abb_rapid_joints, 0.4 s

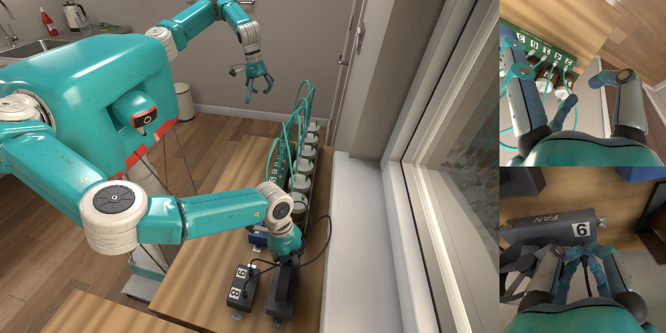R joints 72 34 -79 62 73 -64 9, 617 -199 64, 26 0 -96, 76 61 21, 7, tips 0 -6 121, 8 0 122, 0 14 122, -11 0 122. L joints 88 92 -86 128 92 -72 39, 390 354 248, 19 1 -98, -94 28 -18, 26, tips 0 20 111, 95 0 110, 0 -20 111, -96 0 108. Torso joints 472. Base. Camera 628 -539 672, -24 72 -66, 96 29 -4
T_ROB_R: MoveAbsJ [72.1,33.7,-79.0,62.0,72.6,-63.5,9.1], vmax, fine, tool0;
T_ROB_R: g_MoveTo 6.7;
T_ROB_R: Set_thumb [0.0,-6.1,120.9];
T_ROB_R: Set_index [7.9,0.0,121.9];
T_ROB_R: Set_middle [0.0,14.0,122.4];
T_ROB_R: Set_ring [-10.7,0.0,122.1];
T_ROB_L: MoveAbsJ [88.4,92.2,-85.9,128.0,91.6,-72.1,38.5], vmax, fine, tool0;
T_ROB_L: g_MoveTo 26.2;
T_ROB_L: Set_thumb [0.0,19.8,110.7];
T_ROB_L: Set_index [95.0,0.0,109.7];
T_ROB_L: Set_middle [0.0,-19.8,111.0];
T_ROB_L: Set_ring [-96.4,0.0,108.1];
Set_torso [472.5];
Set_base [0.0,0.0,0.0];

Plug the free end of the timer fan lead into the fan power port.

T_ROB_R: MoveAbsJ [71.1,33.1,-78.9,60.7,72.4,-62.4,8.4], vmax, fine, tool0;
T_ROB_R: g_MoveTo 0.0;
T_ROB_R: Set_thumb [0.0,10.6,108.9];
T_ROB_R: Set_index [-19.6,0.0,100.2];
T_ROB_R: Set_middle [0.0,-15.4,101.8];
T_ROB_R: Set_ring [18.1,0.0,101.1];
T_ROB_L: MoveAbsJ [88.4,92.1,-85.9,127.9,91.6,-72.1,38.5], vmax, fine, tool0;
T_ROB_L: g_MoveTo 26.5;
T_ROB_L: Set_thumb [0.0,19.9,110.7];
T_ROB_L: Set_index [96.1,0.0,108.8];
T_ROB_L: Set_middle [0.0,-20.4,110.6];
T_ROB_L: Set_ring [-96.0,0.0,108.0];
Set_base [0.2,0.0,0.0];
